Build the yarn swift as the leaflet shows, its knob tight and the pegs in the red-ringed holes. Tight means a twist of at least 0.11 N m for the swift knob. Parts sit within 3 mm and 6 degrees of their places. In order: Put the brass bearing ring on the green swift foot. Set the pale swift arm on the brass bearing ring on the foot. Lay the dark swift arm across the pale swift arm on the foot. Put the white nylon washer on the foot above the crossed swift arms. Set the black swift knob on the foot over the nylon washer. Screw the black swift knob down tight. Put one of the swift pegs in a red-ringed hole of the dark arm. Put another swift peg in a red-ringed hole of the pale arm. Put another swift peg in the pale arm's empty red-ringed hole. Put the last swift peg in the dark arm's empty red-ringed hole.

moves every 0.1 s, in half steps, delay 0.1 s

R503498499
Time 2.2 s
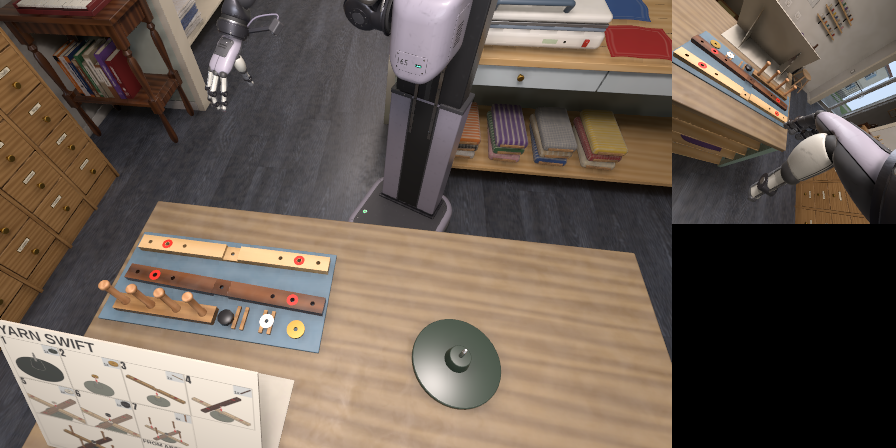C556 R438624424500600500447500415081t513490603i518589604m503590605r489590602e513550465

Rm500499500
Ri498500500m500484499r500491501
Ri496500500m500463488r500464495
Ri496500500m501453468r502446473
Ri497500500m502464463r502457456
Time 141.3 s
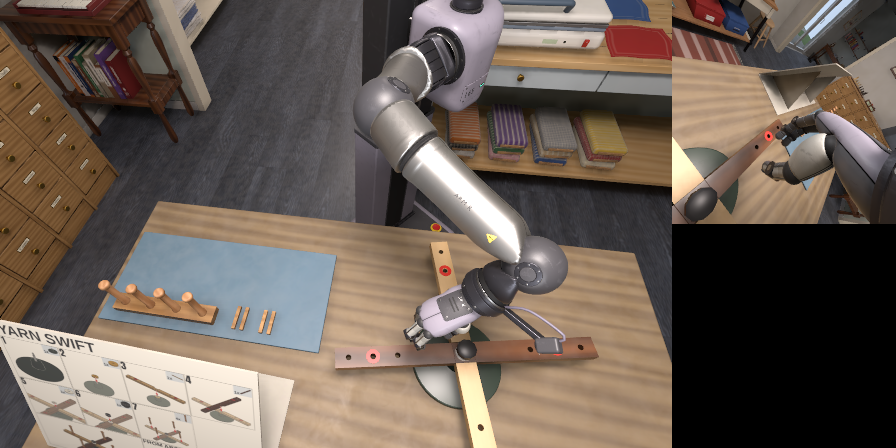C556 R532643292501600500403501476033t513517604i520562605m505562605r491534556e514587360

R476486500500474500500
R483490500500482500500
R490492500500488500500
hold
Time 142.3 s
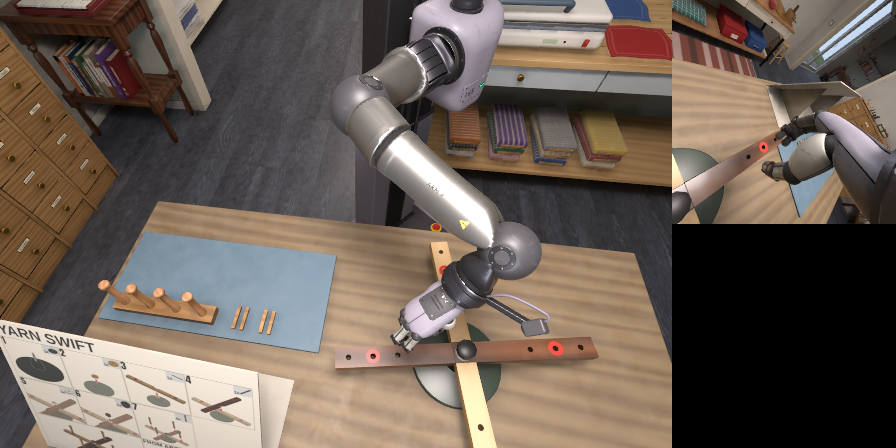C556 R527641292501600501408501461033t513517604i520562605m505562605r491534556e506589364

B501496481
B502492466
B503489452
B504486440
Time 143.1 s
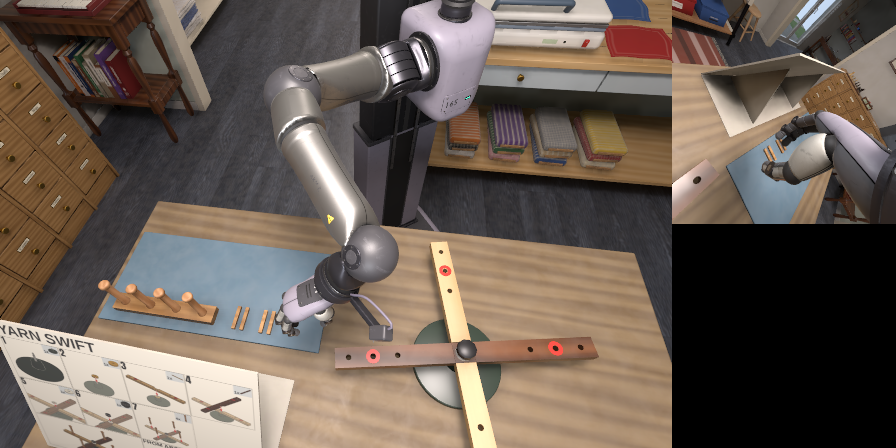C556 R478641299501600501401501486033t513516604i520562605m505562605r491534556e480589372

B504482424
B503484430
B503486438
B503489449
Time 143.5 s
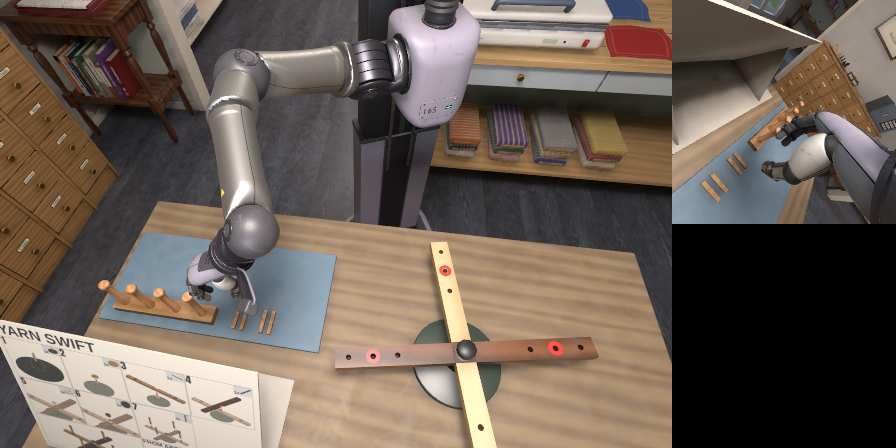C556 R441641313501600500400501508033t513516604i520562605m505562605r491534556e458589386

B503492461
B501495476
B500498490
hold
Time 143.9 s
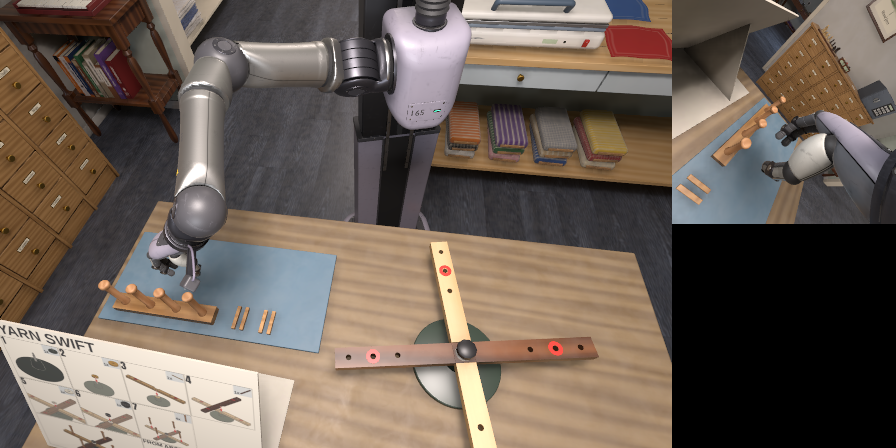C556 R425641323501600500402501517033t513516604i520562605m505562605r491534556e447589395

hold
hold
hold
hold
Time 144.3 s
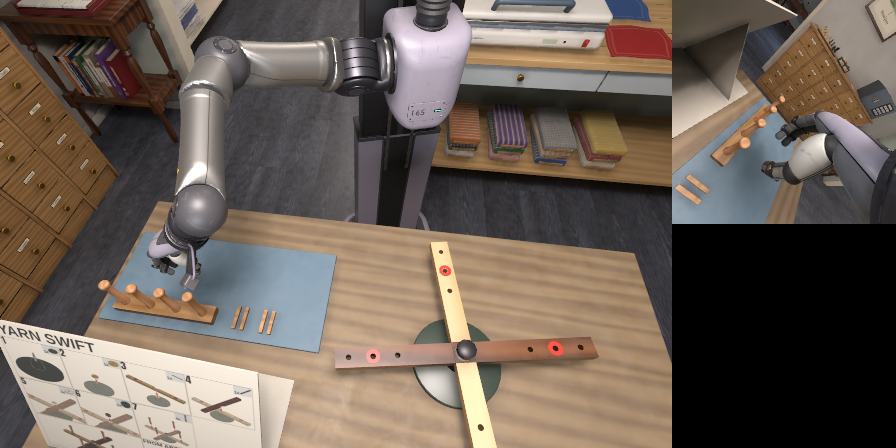C556 R426641323501600500402501517033t513516604i520562605m505562605r491534556e447589395

hold
R502500501
R496516495
R486534488
R481550482
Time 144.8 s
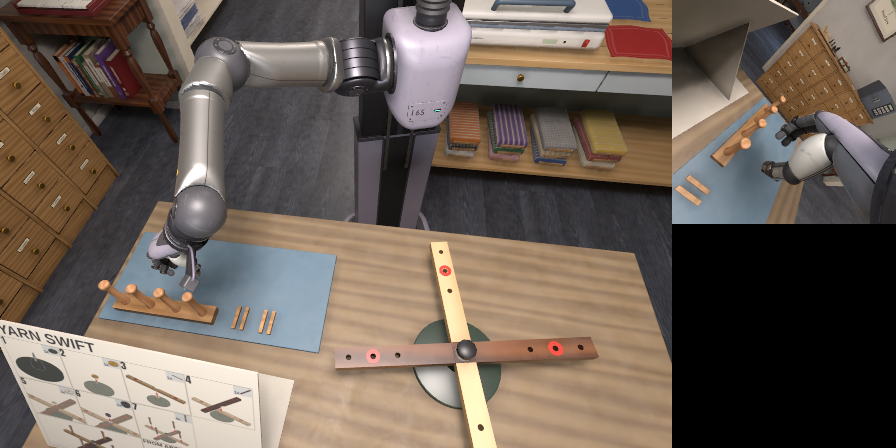C556 R425642323501600500402501517033t513516604i520562605m505562605r491534556e447589395

R477556480499502502500
R481550482
R486538488
R493522493499500502500
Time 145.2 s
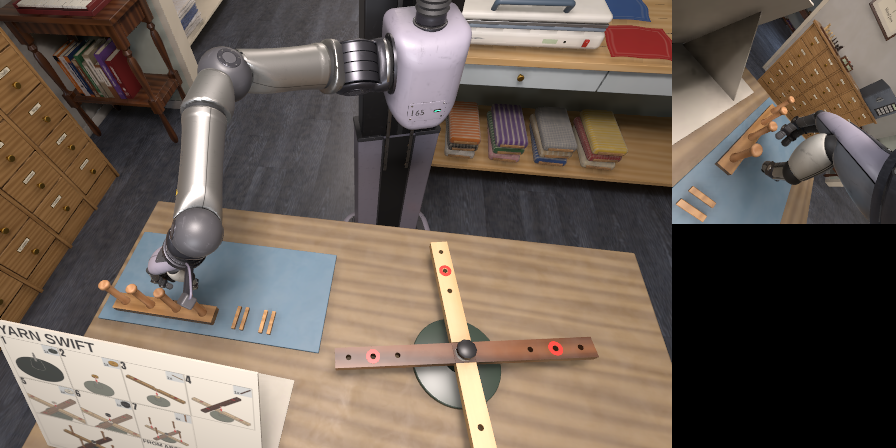C556 R422651320500600500402500518033t513516604i520562605m505562605r491534556e449591390

hold
R500504500
hold
hold
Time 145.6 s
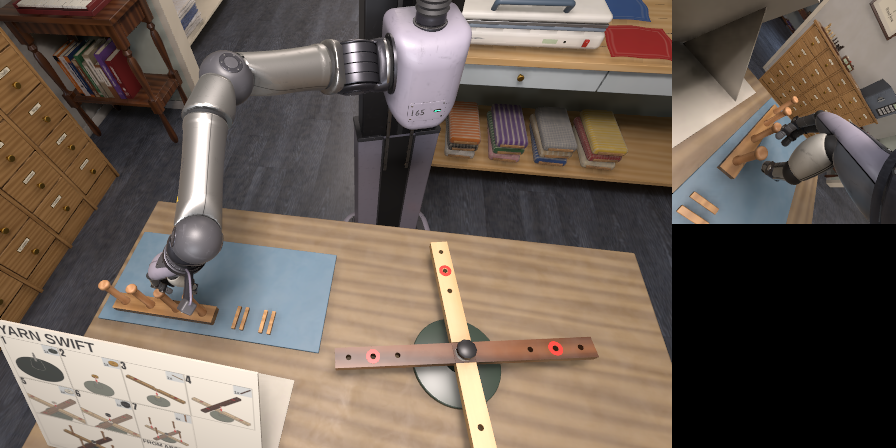C556 R421652319500600500402500518033t513516604i520562605m505562605r491534556e449592390

R502498501
R502500501
R501514498
R499532497
R499550497
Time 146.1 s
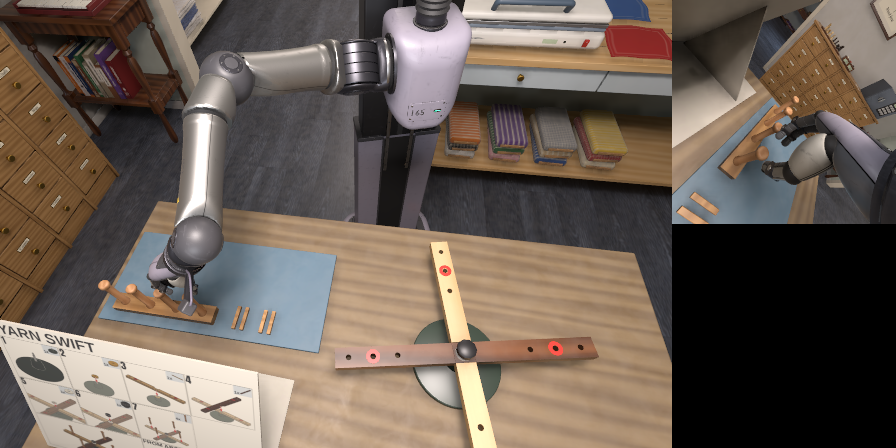C556 R421654319500600500402500518033t513516604i520562605m505562605r491534556e449592389

R498560499
R500562500
R502560501e502524487
R502550501e501524488
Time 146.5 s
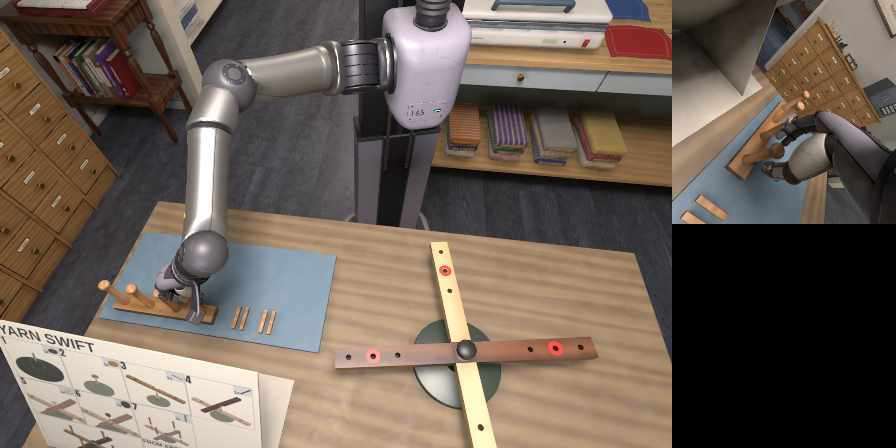C556 R421662318500600500402500518033t513516604i520562605m505562605r491534556e450594387

R502538501
R501524503
hold
hold
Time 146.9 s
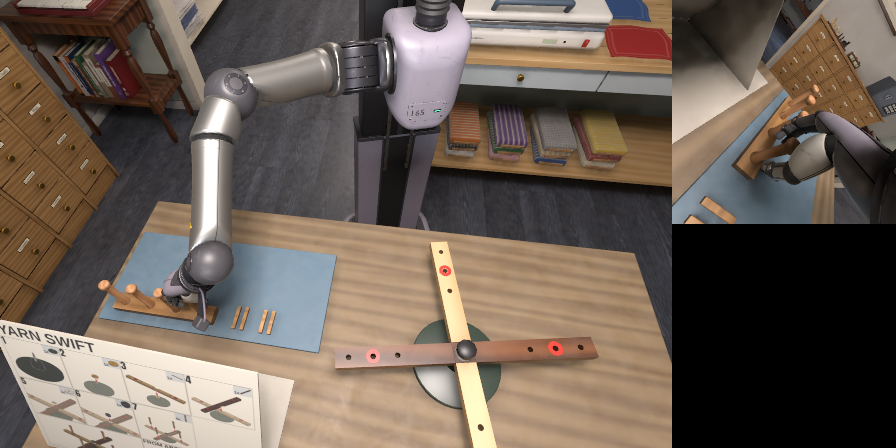C556 R421669318500600500402500518033t513516604i520562605m505562605r491534556e450597386

Rt500504500i500496500m500495500
Rt500505500i500495500
Rt500505500i500495500m500495500
Rt500504500i500495500m500494500
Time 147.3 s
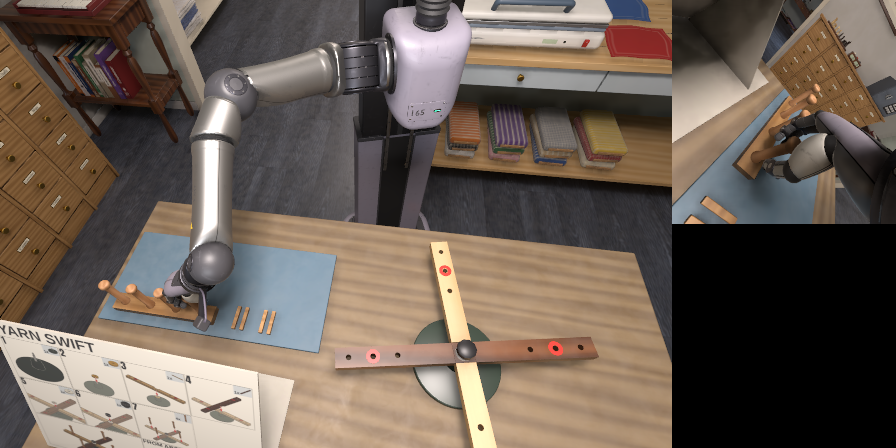C556 R421669319500600500402500518026t513520604i520558605m505558605r491534556e450597386

Rt500504500i500495500m500495500
Rt500504500i500495500m500494500
Rt500504500i500495500m500494500
Rt500504500i500495500m500494500
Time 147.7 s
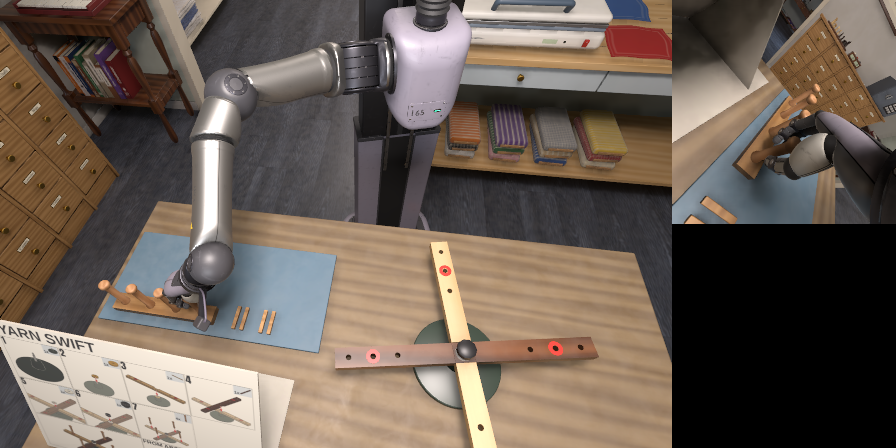C556 R421669319500600500402500518015t513525604i520553605m505552606r491534556e450597386

Rt500504500i500495500m500494500
Rt500505500i500495500m500494500
Rt500502499i500499499m500498499
Rr500500499
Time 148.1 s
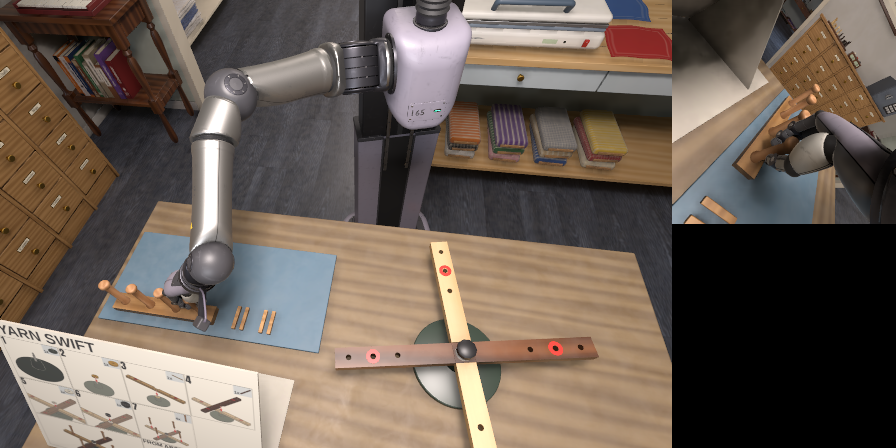C556 R421669319500600500402500518008t513526605i520548606m505546607r491534556e450597386

Rt500503499r500500498
hold
Rr500500498
hold
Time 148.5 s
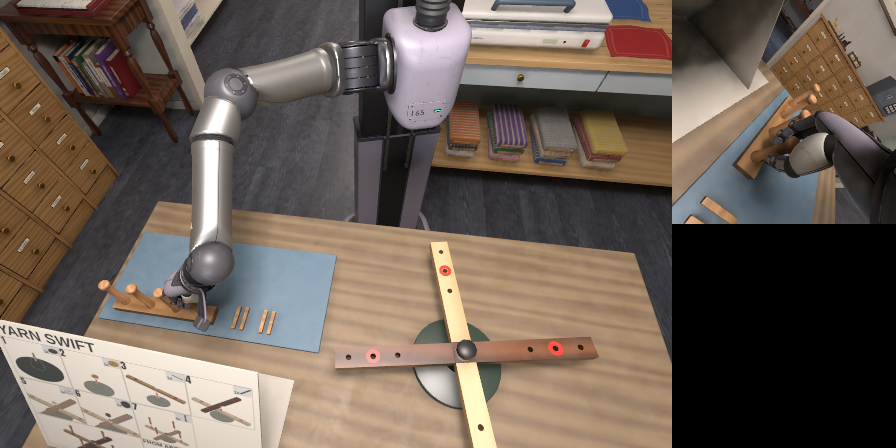C556 R421669319500600500402500518009t513527605i520549605m505547606r491534554e450597386

hold
R502478501
R502456501
R502430501
R507414500
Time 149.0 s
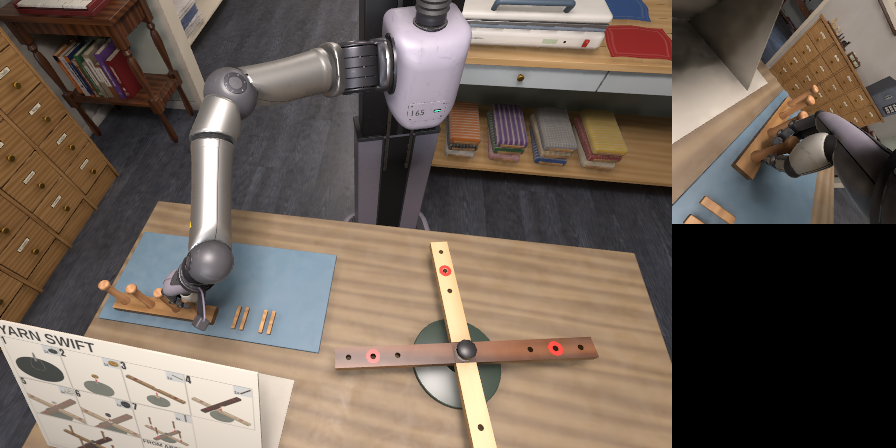C556 R421666318500600500402500518009t513527605i520549605m505547606r491534553e450596387

R529404493500498500500
R559404484500496500500
R594426475502494501500e524466485
R622450466502492501500
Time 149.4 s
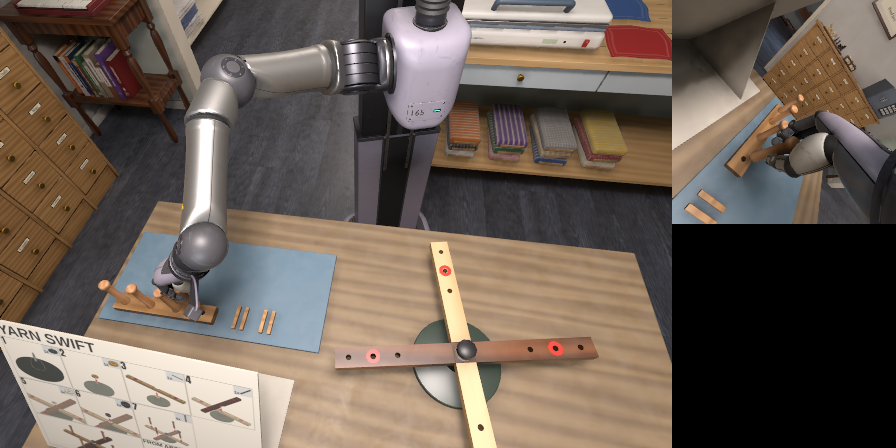C556 R423654317500600500401500517009t513527605i520549605m505547606r491534553e451591388

R638472460502490501500
R646484459500490500500
R649488458500488500500
R649488458500490500500e566484448
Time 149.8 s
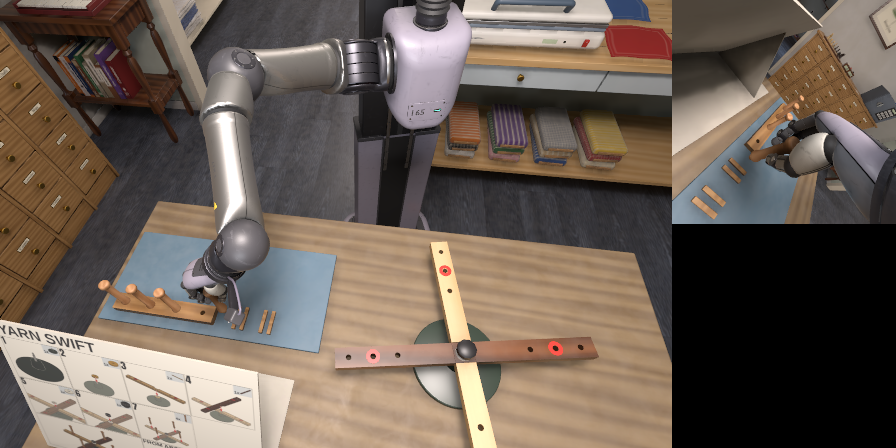C556 R442648312499600500401499513009t513527605i520549605m505547606r491534553e457587383

R649488458500488500500e572488447
R649488458501490498500e577494446
R649488458501488498500e584496448
R651488459500490500500e592498449
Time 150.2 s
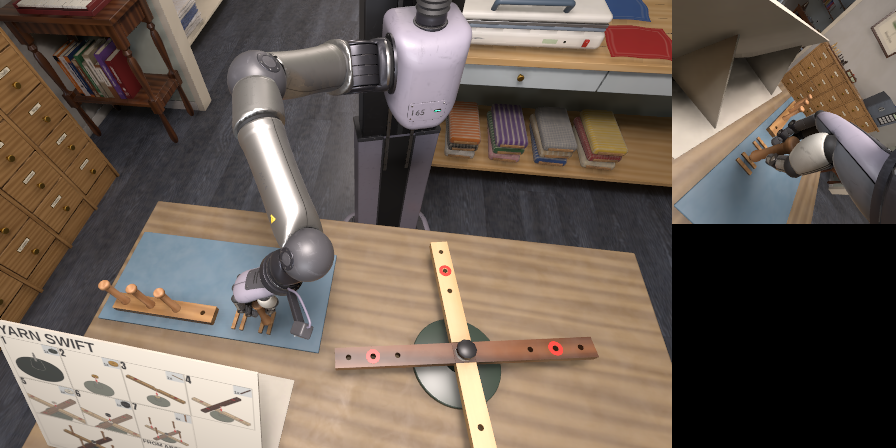C556 R464646305499600500400499507009t513527605i520549605m505547606r491534553e468584375

R651488459498488499500e596502451
R651488459498490499500e602508453
R648488460498490499500e607516456
R642492461500490500500e611524461
